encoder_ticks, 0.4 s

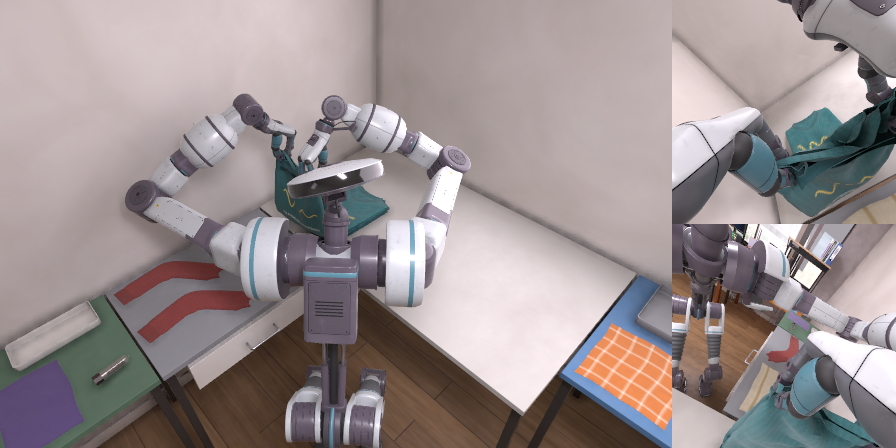R joints 119 20 -62 107 125 -89 -44, 493 113 350, -3 2 -100, -74 67 4, 0, tips 20 43 153, 32 61 155, 6 63 155. L joints 120 65 -60 118 96 -82 12, 632 242 350, -3 3 -100, -74 67 5, 1, tips 20 -40 154, 29 -61 154, 5 -62 154. Torso joints 370. Base. Camera -788 -133 1292, 74 10 -66, 9 -99 -5
3406,2277,1338,3260,3473,1034,1553,0,20,43,153,32,61,155,6,63,155,3409,2789,1370,3386,3137,1117,2179,1,20,-40,154,29,-61,154,5,-62,154,370,0,0,2048

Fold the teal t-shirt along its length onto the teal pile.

3376,2294,1336,3265,3466,1042,1529,0,24,71,143,29,44,147,6,54,150,3408,2777,1340,3385,3119,1121,2183,0,24,-69,143,29,-43,147,7,-54,150,369,0,0,2048
